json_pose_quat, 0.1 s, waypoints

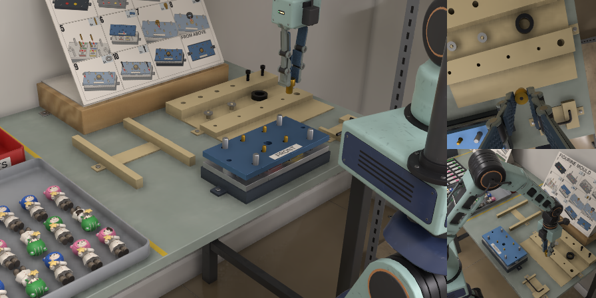R 500 -11 919, 2 0 -100, 26 -96 0, 23. Base. Camera -579 741 1436, 77 -42 -48, -47 -88 2
{"arm": {"position": [0.500, -0.011, 0.919], "rotation": [0.001, 0.991, 0.132, 0.008], "gripper": 0.023}, "base": [0.000, 0.000, 0.000]}

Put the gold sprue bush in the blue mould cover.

{"arm": {"position": [0.445, 0.041, 0.934], "rotation": [0.001, 0.991, 0.134, 0.005], "gripper": 0.001}}
